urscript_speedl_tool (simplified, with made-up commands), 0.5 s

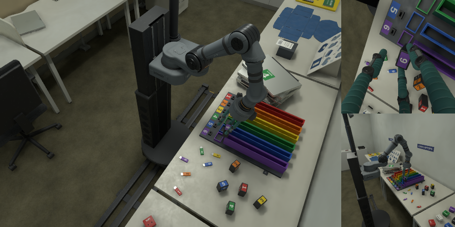R 284 1033 708, -26 96 9, 77 15 62, 52. Base. Camera 1192, 0 79 61, 100 0 0

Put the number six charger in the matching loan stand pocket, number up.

speedl(in_tool([0.032, 0.020, 0.112, -0.07, 0.04, 0.33]), a=5)
rq_move(169)
set_base([0.000, 0.000, 0.000])
